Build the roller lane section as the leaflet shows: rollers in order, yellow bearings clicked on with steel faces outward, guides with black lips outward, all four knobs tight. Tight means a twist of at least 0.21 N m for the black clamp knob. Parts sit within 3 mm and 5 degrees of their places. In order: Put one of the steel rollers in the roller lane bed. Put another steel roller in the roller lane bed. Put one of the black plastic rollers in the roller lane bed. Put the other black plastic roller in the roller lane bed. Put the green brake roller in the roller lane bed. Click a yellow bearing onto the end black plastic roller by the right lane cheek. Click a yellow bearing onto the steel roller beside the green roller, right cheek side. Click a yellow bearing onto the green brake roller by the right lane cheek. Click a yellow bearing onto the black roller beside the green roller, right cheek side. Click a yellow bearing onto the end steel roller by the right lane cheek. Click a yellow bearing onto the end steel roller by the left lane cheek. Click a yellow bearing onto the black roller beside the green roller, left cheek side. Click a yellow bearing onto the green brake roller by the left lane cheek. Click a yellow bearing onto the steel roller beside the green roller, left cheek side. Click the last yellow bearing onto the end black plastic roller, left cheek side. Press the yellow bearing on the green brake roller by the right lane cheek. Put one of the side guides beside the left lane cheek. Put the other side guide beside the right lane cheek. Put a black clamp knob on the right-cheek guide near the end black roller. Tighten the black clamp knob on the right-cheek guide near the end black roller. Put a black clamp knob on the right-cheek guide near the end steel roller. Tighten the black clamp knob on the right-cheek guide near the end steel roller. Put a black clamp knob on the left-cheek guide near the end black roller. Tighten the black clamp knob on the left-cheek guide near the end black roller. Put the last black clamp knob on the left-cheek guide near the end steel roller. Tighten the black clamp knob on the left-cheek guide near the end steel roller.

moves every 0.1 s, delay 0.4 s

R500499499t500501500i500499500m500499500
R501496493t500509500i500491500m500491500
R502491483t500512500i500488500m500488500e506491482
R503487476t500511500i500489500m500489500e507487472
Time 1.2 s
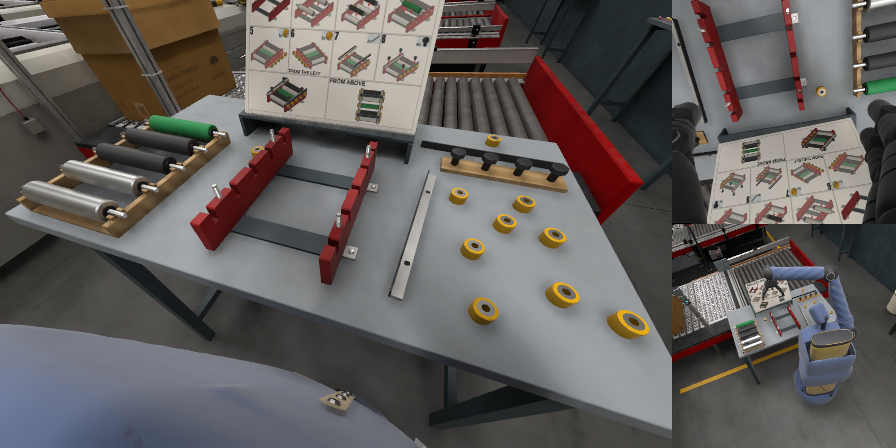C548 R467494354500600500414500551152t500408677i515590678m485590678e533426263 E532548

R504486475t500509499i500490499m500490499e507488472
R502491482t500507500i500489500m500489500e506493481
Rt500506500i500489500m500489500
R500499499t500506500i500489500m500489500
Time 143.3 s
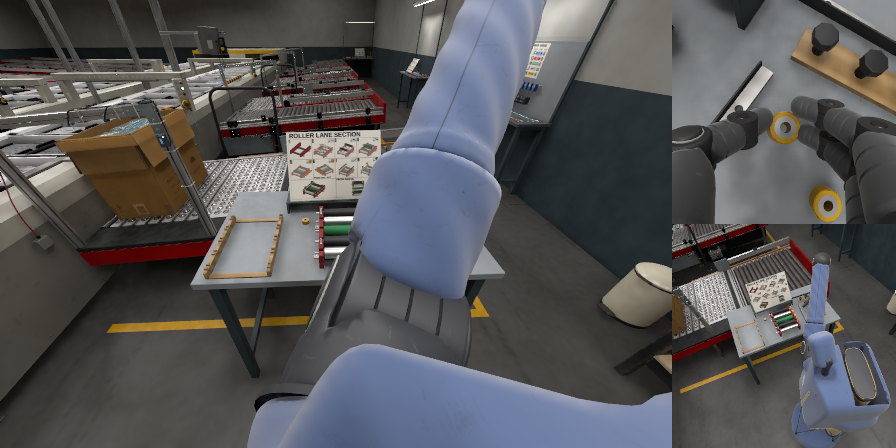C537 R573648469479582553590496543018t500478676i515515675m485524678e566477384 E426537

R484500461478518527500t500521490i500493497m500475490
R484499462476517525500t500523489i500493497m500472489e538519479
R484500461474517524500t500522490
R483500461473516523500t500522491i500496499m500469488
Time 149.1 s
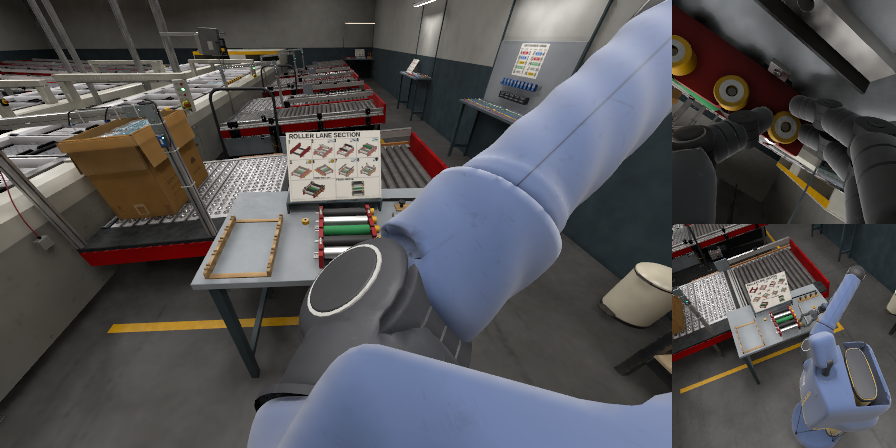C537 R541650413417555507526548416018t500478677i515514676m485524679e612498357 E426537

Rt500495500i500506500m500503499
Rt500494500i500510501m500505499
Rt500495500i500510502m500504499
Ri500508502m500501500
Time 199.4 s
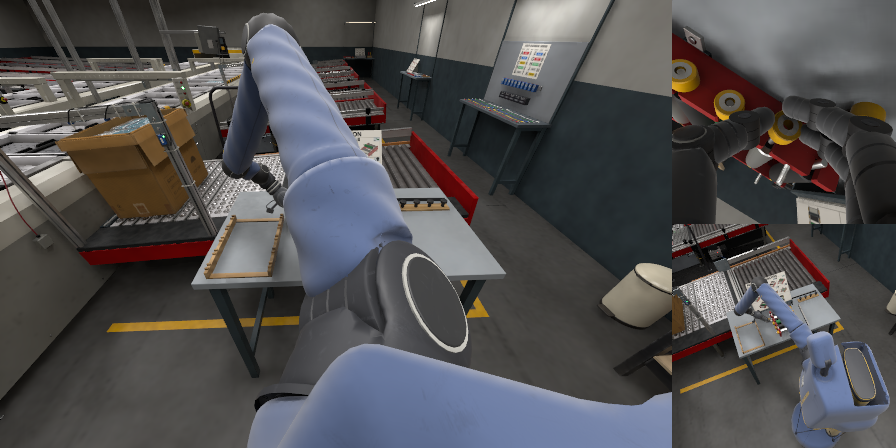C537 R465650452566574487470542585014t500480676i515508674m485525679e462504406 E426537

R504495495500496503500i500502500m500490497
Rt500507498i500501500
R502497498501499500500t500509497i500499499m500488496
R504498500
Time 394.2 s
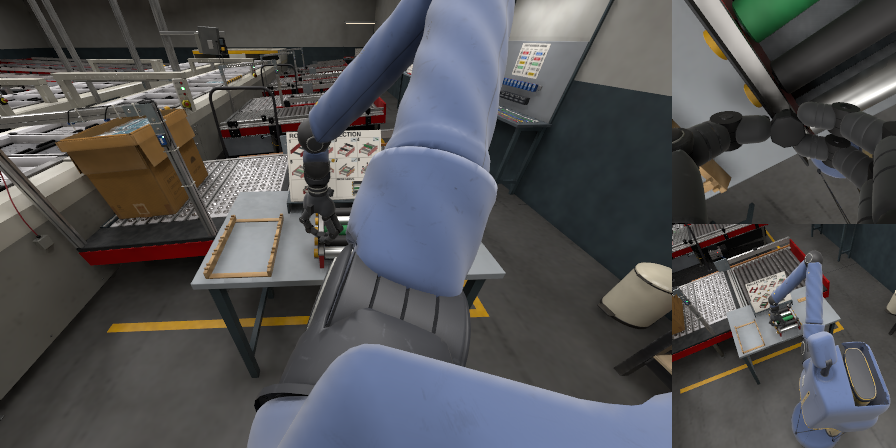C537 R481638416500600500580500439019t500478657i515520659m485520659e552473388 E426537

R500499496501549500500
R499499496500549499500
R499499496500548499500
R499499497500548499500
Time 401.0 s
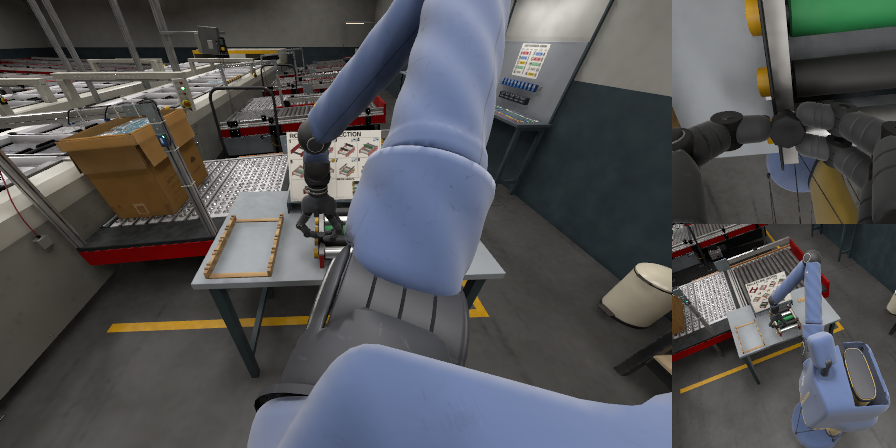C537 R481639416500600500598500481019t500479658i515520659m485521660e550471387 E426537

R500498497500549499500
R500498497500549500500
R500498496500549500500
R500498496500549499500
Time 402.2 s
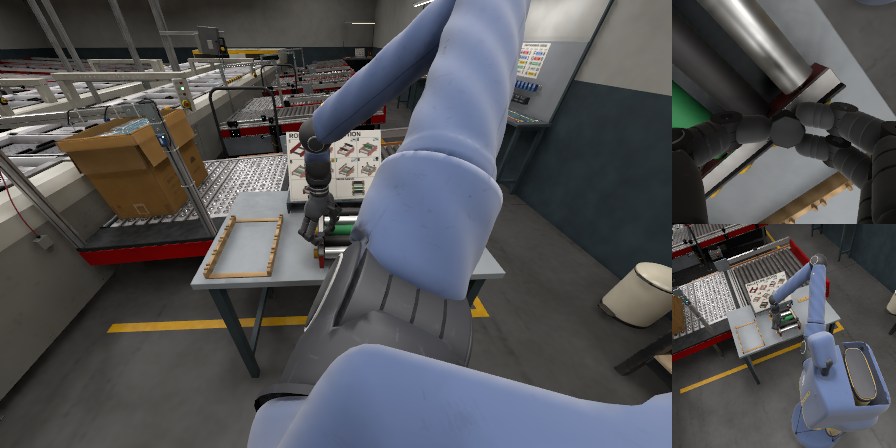C537 R482639416500600499426500433019t500478658i515519659m485521659e561482390 E426537

R498498498501534499500
R498498498500533499500
R498498499500522500500
R499498499500509500500
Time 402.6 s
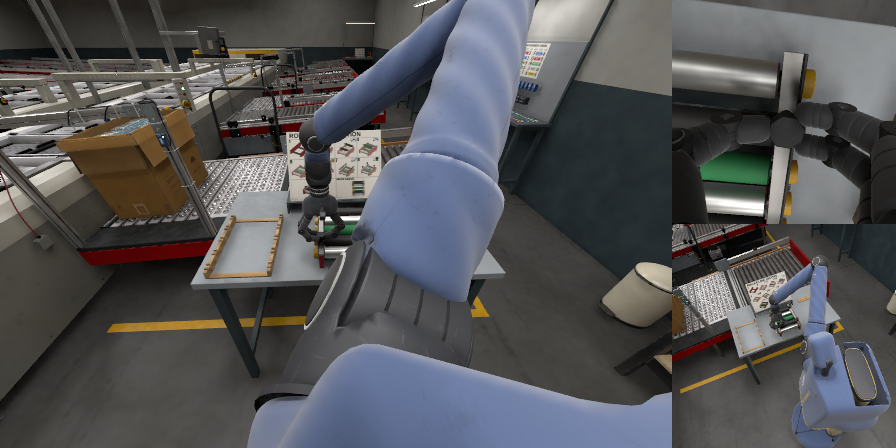C537 R482639416500600499400500496018t500479658i515518659m485520659e565485391 E426537

hold
hold
R499498499500502500500t500509496i500495497m500492497
R499497499500503500500t500501500i500499500m500499500
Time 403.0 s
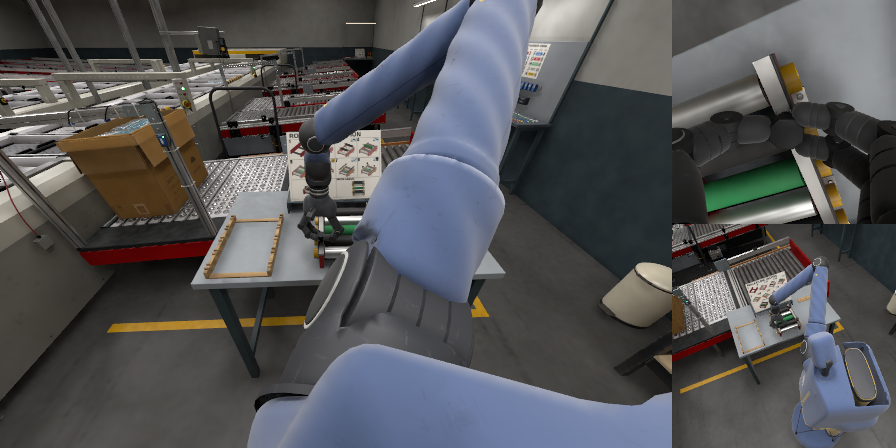C537 R482639415500600500407500537017t500479657i515516659m485520659e567488392 E426537

R499497499500503500500t500499500i500501500m500501500
Rt500498500i500503500m500502500
Rt500497499i500504499m500503499
R500497499t500494500i500510500m500506500
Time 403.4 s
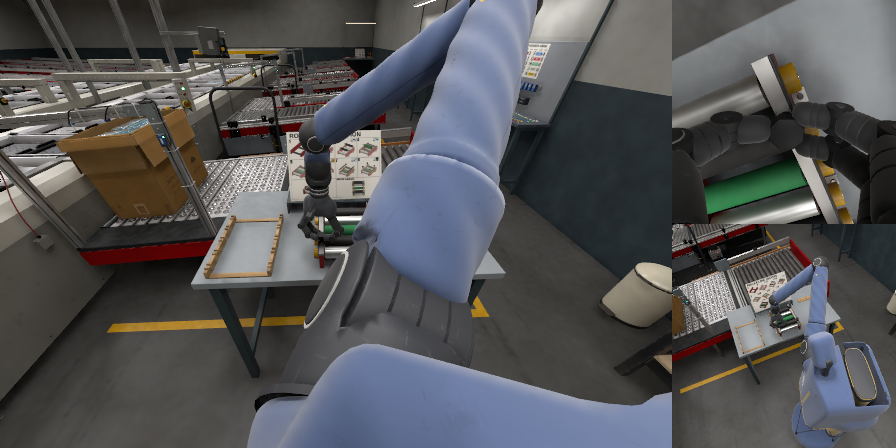C537 R482639415500600500408500538017t500479657i515516659m485520659e567488392 E426537

R500496499t500493500i500511500m500506500
R500496499i500508501m500504501
Rt500499501
Rt500501500
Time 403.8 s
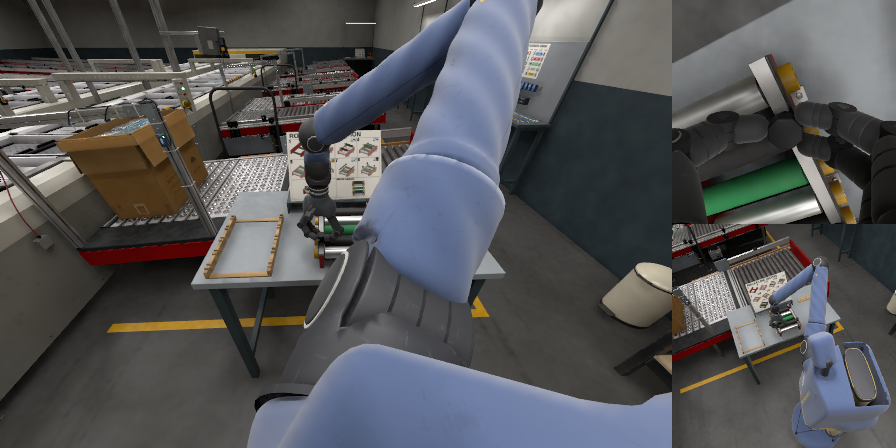C537 R482638415500600500409500541023t500475658i515519659m485523659e567488392 E426537

hold
Rt500501500
hold
hold
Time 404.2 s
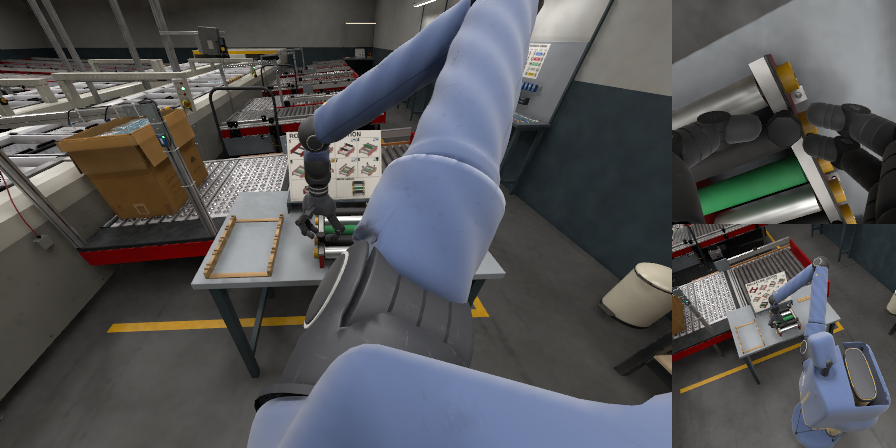C537 R482638416500600500409500541036t500469659i515528660m485528660e567487392 E426537

R501498498
hold
R501498499
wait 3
R501487499t500498500i500502500m500502500
R501476501500499500500
R500477510500493500500
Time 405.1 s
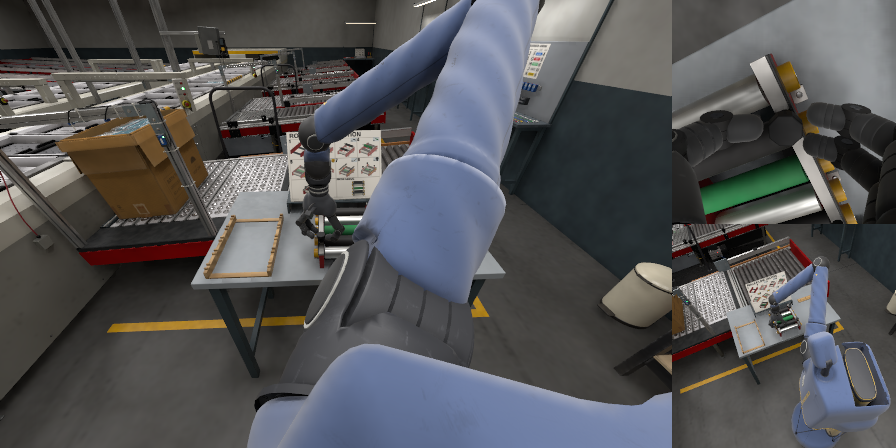C537 R482637415500600500409500541035t500471659i515528660m485528660e567487391 E426537

R499485520500486500500
R498493527500482500500
R498498529500481501500
R498500528500481501500
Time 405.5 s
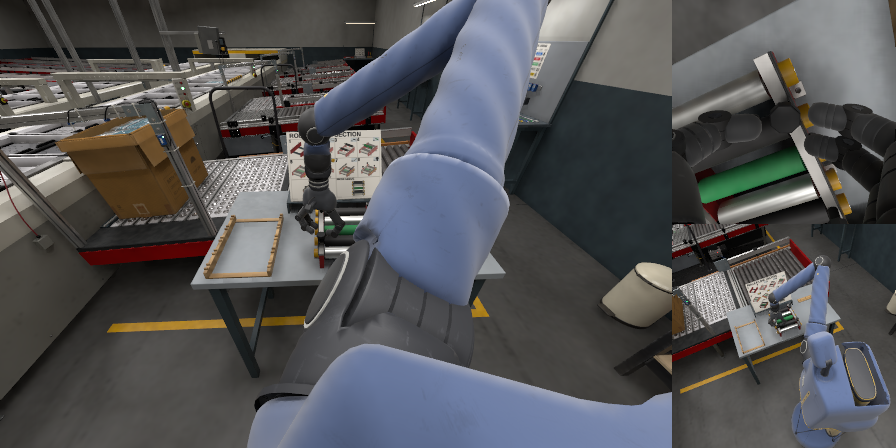C537 R482631416500600500408500539038t500469659i515530660m485530660e568485389 E426537

R499499528500481500500e485501509
R499499528501482500500e484500509
R499499528501482500500
R498499529501481500500
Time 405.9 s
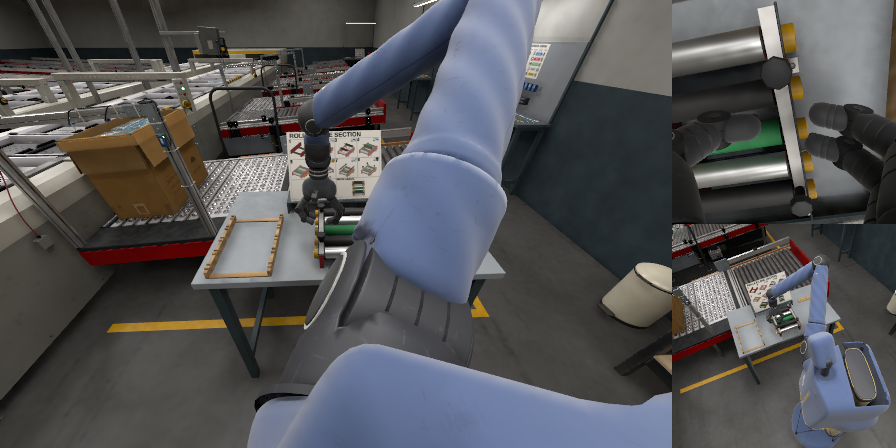C537 R481629428500600499401500514039t500469659i515530660m485530660e566483389 E426537

R498499529501481501500
R499499529501481501500
R500499528501482500500
R499499527501482500500
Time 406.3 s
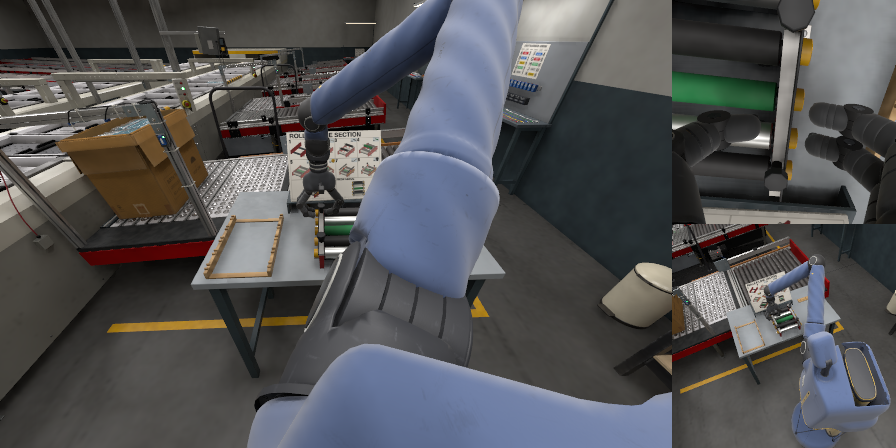C537 R480630441500600499401500486039t500469659i515530660m485530660e560483392 E426537

R499499526501482500500
R499503520501486501500
R500507512501492501500
R501506505500496500500
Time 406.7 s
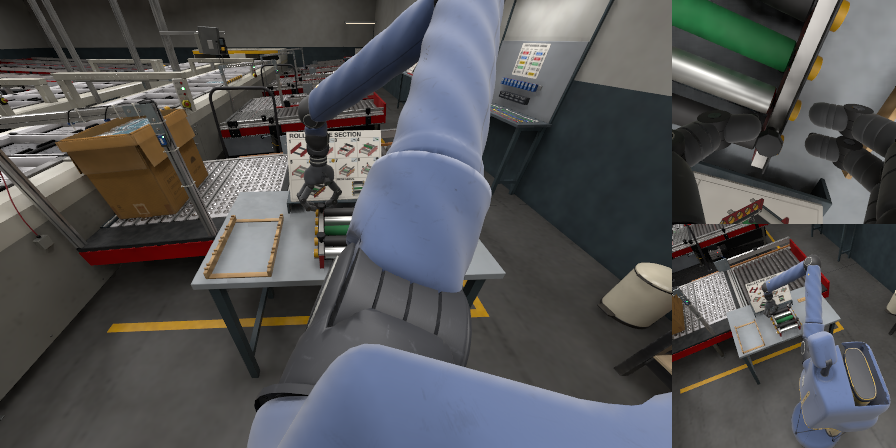C537 R479630454500600499409500459039t500469659i515530660m485530660e553484395 E426537

hold
R501498498501500500500
hold
hold
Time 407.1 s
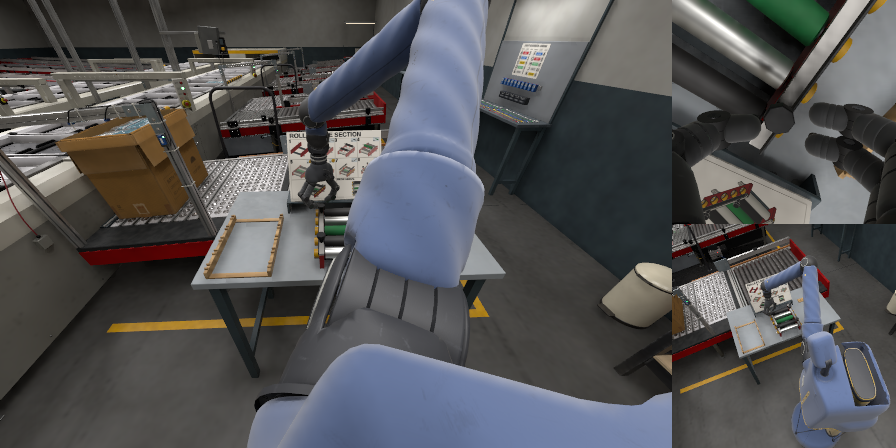C537 R478633461500600499418499443039t500469659i515530660m485530660e549485398 E426537

R500498500500498500500t500501500
R501499500500496500500i500498500m500498500
R502501500500492500500
R503501500500488500500t500501500
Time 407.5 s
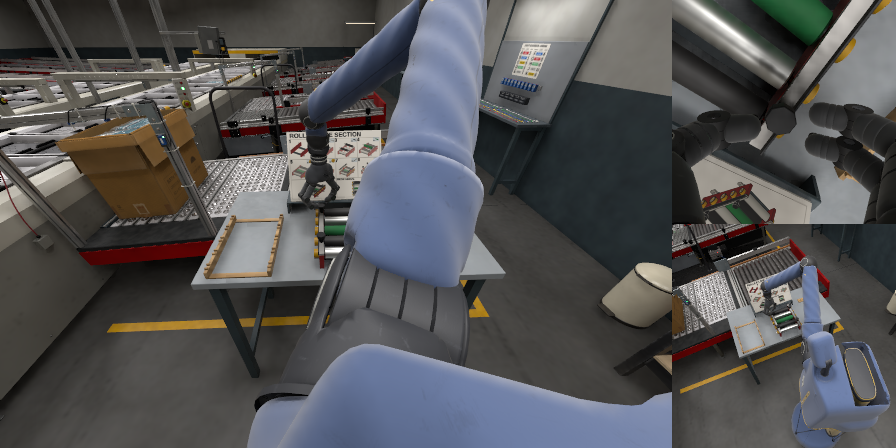C537 R479633461500600500418500442039t500469659i515530660m485530660e548486399 E426537

R503502500501486501500
R503503500501486501500
R502507499500490500500
R501511499500495500500e493508507
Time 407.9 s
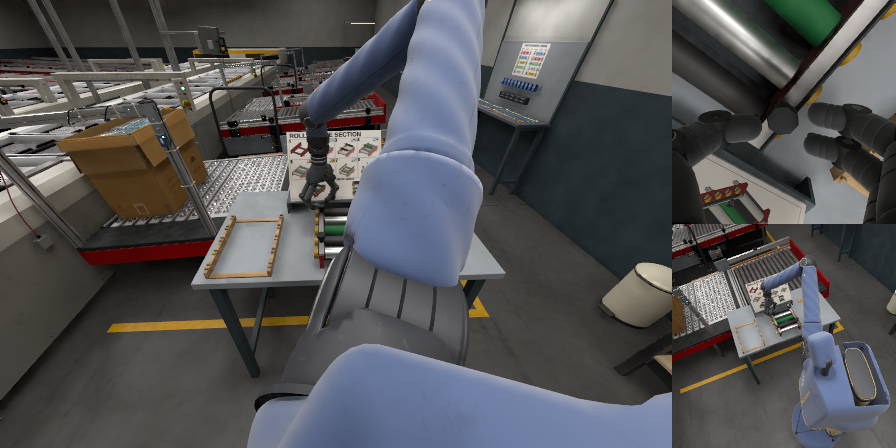C537 R479633462500600499424500435037t500469659i515529660m485529660e548485399 E426537

R500508499
hold
hold
Rt500508500i500492500m500492500
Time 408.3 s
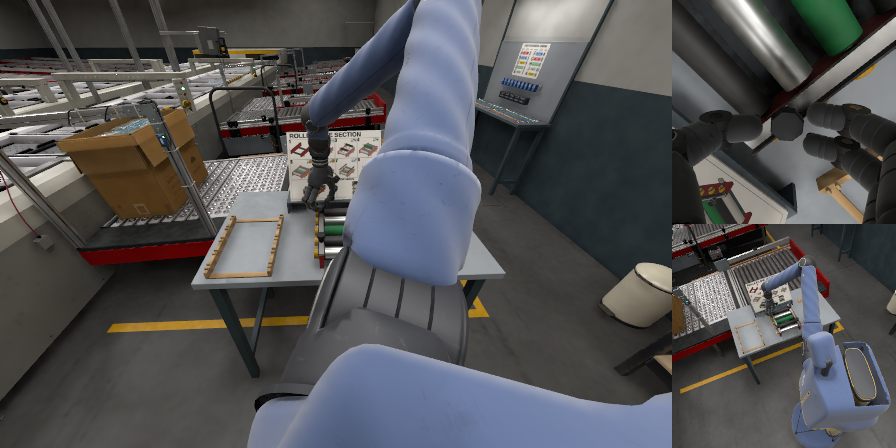C537 R479636463500600500436500423036t500470659i515528660m485528660e546485399 E426537

R501499499t500511500i500488500m500488500
R501499499t500511500i500488500m500488500
Rt500508500i500495500m500500499
Rt500498498i500499499m500497498
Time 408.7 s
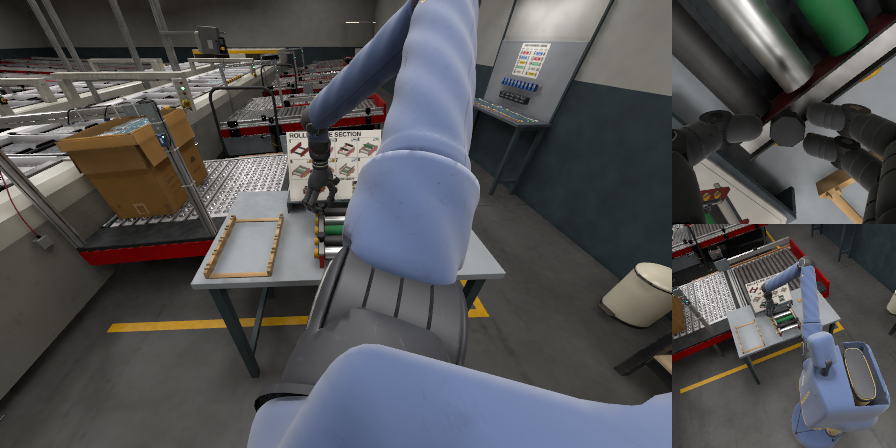C537 R480638462500600500436500423035t500470659i515528660m485528660e545485399 E426537

Rt500505494i500493495m500491495
Rt500511491i500488493m500485493
Rt500510494i500490495m500488495
Rt500511494i500490495m500488494
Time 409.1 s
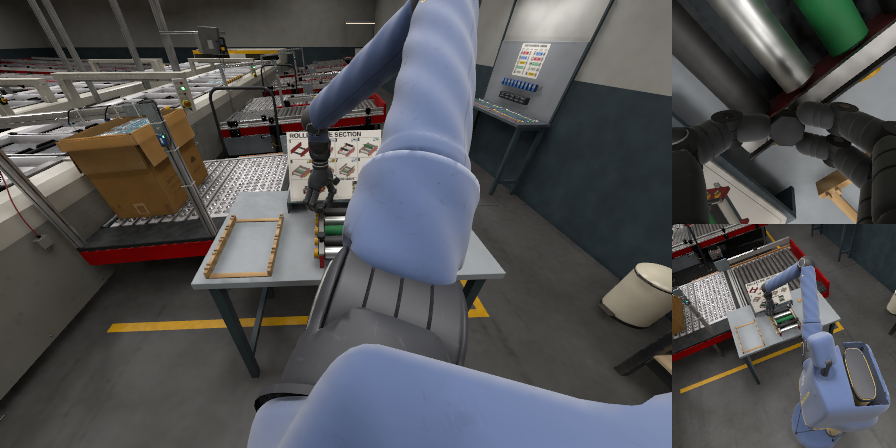C537 R480638463500600500436500423020t500479660i515520661m485522661e545485399 E426537

Rt500512493i500489495m500487494
Rt500513492
Rt500516492i500486494m500484493
hold
R501497499500506500500
R501497499500516500500
R501497499500524500500
R502497499501527499500
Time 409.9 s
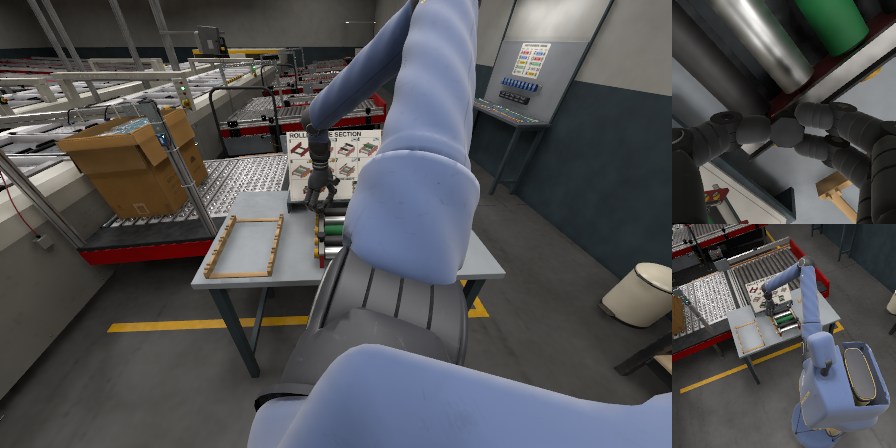C537 R480638462500600500436500423017t500479657i515518659m485520659e545485399 E426537

R501498499501528499500
R501498499500528500500
R501498499500522500500
R501498499500512500500
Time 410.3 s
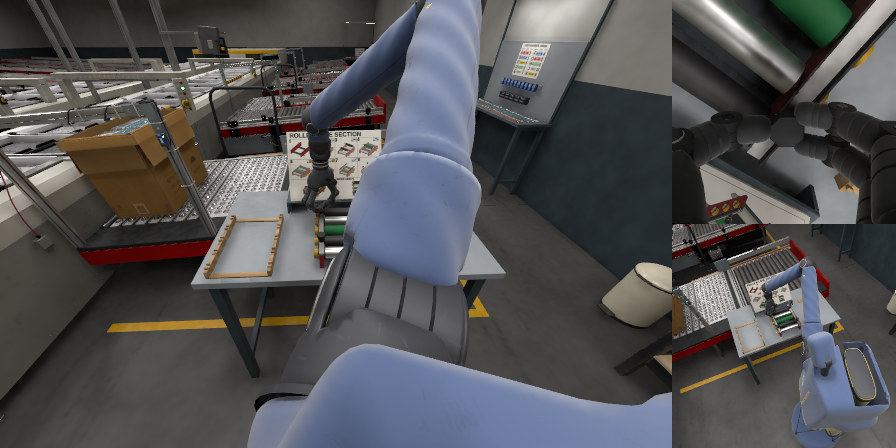C537 R480638462500600500419499441017t500479657i515518659m485520660e548488400 E426537

R500498499500499500500
hold
hold
R501498499
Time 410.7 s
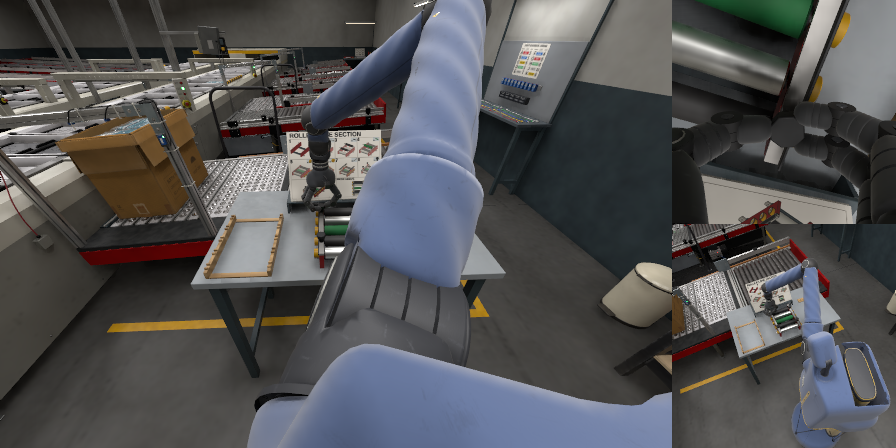C537 R480638462500600500405500470017t500479657i515517659m485520660e551491401 E426537

hold
Rt500513493i500488494m500486493
Rt500506498i500495498m500494498
Rt500499500i500501500m500500501
Rt500498500i500502500m500502500
Rt500497500i500503500m500503500
Rt500496499i500504499m500503499
Rt500492501i500509500m500507499
